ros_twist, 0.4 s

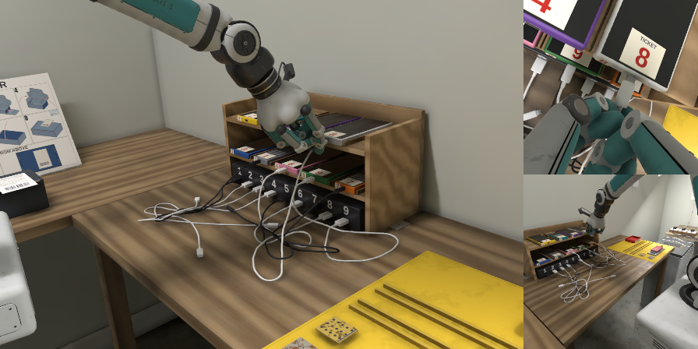R 695 -21 167, 56 -4 -83, -24 -96 -12, 4, tips 0 -4 143, -21 7 90, 7 10 148, 13 3 115, 8 -8 116. Base. Camera 165 -793 459, 45 83 -34, 86 -50 -7

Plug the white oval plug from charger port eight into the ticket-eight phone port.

twist: {linear: {x: 0.001, y: 0.000, z: -0.005}, angular: {x: 0.03, y: -0.06, z: 0.04}}
gripper: {position: 0.000}
thumb: {thumb_x: 0.000, thumb_y: 0.000, thumb_z: 0.000}
index: {index_x: 0.000, index_y: 0.000, index_z: 0.000}
middle: {middle_x: 0.000, middle_y: 0.000, middle_z: 0.000}
ring: {ring_x: 0.000, ring_y: 0.000, ring_z: 0.000}
little: {little_x: 0.000, little_y: 0.000, little_z: 0.000}
cmd_vel: {linear: {x: 0.000, y: 0.000}, angular: {z: 0.000}}
